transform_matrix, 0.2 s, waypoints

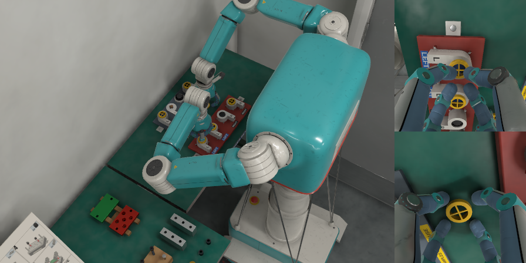R 422 -73 812, 0 0 -100, -43 90 0, 39, tips 0 -26 123, 27 0 123, 0 26 123, -26 0 123. L 345 98 879, 0 0 -100, 73 68 0, 16, tips 0 15 123, 15 0 123, 0 -14 123, -15 0 123. Base. Camera -232 948 2415, 32 -46 -83, -86 -50 -6
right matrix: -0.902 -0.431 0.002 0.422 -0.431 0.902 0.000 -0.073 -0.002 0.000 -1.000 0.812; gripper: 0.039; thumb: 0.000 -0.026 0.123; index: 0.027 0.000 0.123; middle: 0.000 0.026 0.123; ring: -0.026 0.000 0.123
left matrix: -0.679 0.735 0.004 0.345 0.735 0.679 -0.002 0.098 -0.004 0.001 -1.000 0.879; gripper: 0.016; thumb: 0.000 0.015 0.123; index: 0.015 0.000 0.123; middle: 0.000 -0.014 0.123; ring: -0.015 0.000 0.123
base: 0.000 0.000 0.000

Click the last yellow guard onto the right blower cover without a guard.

right matrix: -0.902 -0.431 0.006 0.423 -0.431 0.902 0.000 -0.073 -0.006 -0.002 -1.000 0.811; gripper: 0.029; thumb: 0.000 -0.021 0.123; index: 0.022 0.000 0.123; middle: 0.000 0.021 0.123; ring: -0.021 0.000 0.123
left matrix: -0.678 0.735 0.003 0.352 0.735 0.679 -0.003 0.126 -0.004 0.000 -1.000 0.897; index: 0.015 0.000 0.124
